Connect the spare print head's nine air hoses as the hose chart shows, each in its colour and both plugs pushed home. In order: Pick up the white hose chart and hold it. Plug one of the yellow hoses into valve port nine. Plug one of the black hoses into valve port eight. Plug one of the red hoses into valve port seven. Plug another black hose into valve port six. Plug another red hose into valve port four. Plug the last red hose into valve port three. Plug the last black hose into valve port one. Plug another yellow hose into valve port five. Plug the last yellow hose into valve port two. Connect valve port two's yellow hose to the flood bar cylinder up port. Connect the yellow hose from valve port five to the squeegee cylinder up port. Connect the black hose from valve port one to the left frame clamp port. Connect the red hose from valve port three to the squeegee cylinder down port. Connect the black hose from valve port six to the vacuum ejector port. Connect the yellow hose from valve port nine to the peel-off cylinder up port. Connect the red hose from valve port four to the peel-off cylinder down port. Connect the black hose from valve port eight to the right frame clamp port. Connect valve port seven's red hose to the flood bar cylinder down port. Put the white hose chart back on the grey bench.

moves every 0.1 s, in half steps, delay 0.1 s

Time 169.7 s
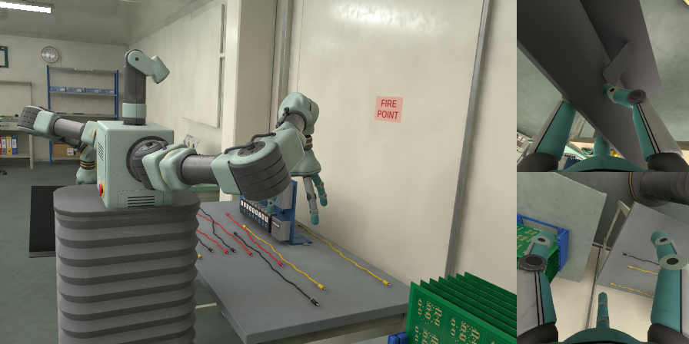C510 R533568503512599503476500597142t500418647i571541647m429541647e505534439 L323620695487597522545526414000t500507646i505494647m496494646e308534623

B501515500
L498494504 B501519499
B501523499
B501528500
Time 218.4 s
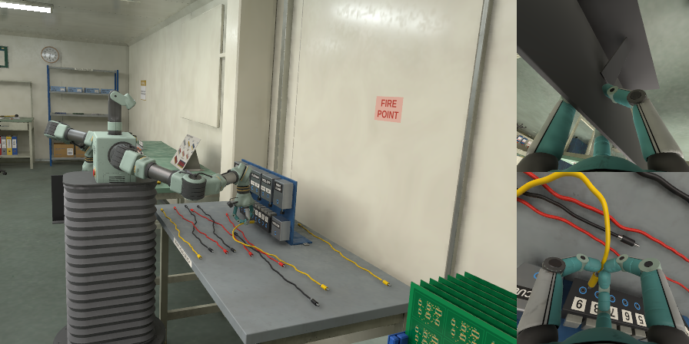C510 R496648721511599503469500595004t500488633i508505633m493506629e443596668 L245650897488597522543525413000t500507646i505494646m496494645e228563824

R527522508t500507495i492495494m500497499
Rt500506496i493495495m499498500
R503500499
hold
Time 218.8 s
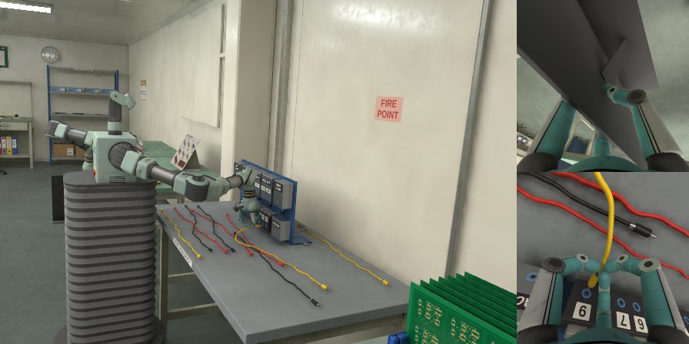C510 R500652723511599503470500595004t500489633i508506633m493506629e444598672 L245650897488597522542525413000t500507646i505494646m496494645e228563824

hold
hold
R507498499
R513498501502498501500
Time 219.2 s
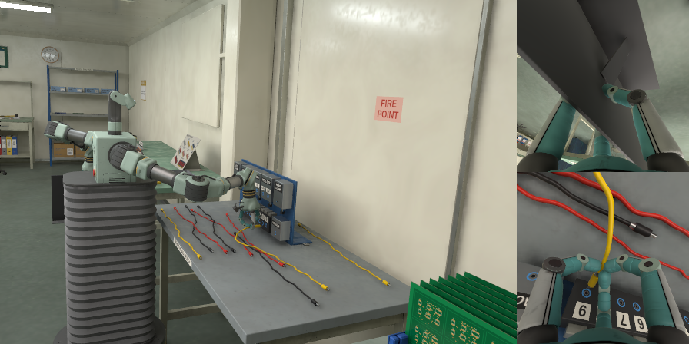C510 R501652723511599503470500595004t500489633i508506633m493507629e444598672 L245650897488597522543525413000t500507646i505494646m496494645e228563824

R516496503502496501500
R515496505
R515498505
R512500503
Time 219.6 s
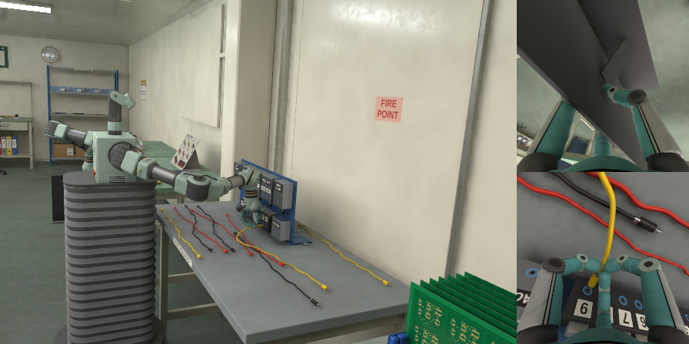C510 R503652724510599504468500595004t500489633i508506633m493506629e445598675 L245650897488597522543525413000t500507646i505494646m496494645e228563824

R510502502
R510502502
R510502502
R508500501
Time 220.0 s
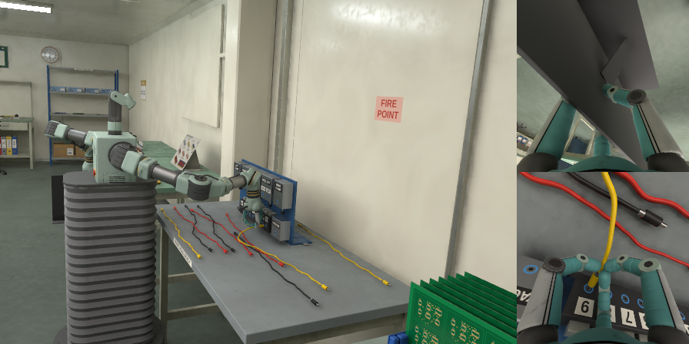C510 R505653725510599504468500595004t500489633i508506633m493506629e446598678 L245650897488597522543525413000t500507646i505494646m496494645e228563824

R508498501
R508496501501500498500i492495495m500497500
R508496501502500496500t500507495i491494494m500497499
R510496502503500493500t500508495i490494493m501496499
